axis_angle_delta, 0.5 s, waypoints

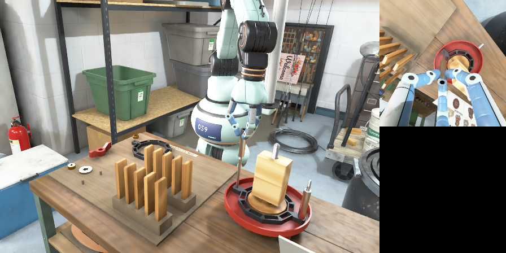R 467 352 237, 3 0 -100, -21 98 -1, 12, tips 0 -14 146, 12 7 146, -12 6 146. Base. Camera 1121 646 549, -74 -54 -39, -60 80 4

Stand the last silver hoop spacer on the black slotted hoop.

position: -0.1 -0.1 -7.3; rotation: 0.65 -0.51 0.56 0.1; gripper: 0.0; thumb: 0.0 1.2 -0.6; index: -1.3 -0.8 -0.8; middle: 1.3 -0.8 -0.8
base: 0.0 0.0 0.0
